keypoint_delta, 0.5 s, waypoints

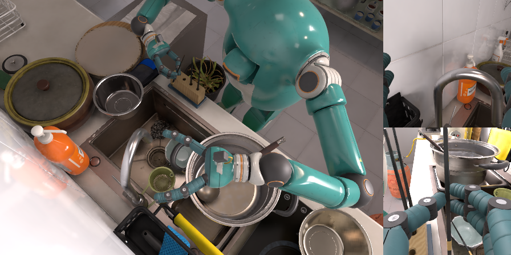R -29 834 614, 60 20 -77, -77 -10 -63, 1, tips 0 -9 145, 12 10 146, -12 9 147. L -36 577 180, -100 7 6, 6 3 100, 126, tips 0 75 145, 12 -74 147, -12 -74 147. Base. Camera 1228, 3 91 42, 100 -4 0

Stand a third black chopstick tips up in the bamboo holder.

R537510554484441480489444489t500510495i500490496m500490496 L500500500500500500500500500 B500500500
